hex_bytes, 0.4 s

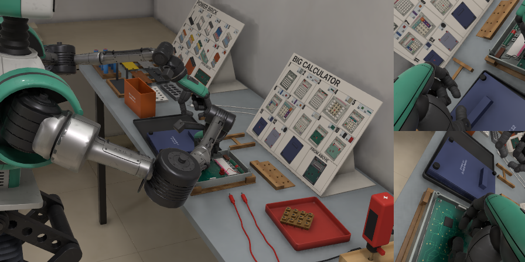R 52 788 1379, 0 100 -1, -21 0 98, 5, tips 17 32 106, 18 61 108, 7 44 74, -10 40 66, -22 39 59. L 32 723 1561, 0 100 -1, -100 0 0, 5, tips 18 -33 106, 19 -61 108, 7 -44 74, -10 -40 66, -21 -39 60. Base. Camera 1618, 2 44 90, 100 -5 0

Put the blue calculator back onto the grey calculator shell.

7F880671D800800800F2F7FF8118068008008008008008008008008008008008007ED7F89028087F4492F2A800800800800800800800800800800800800800800800800800800
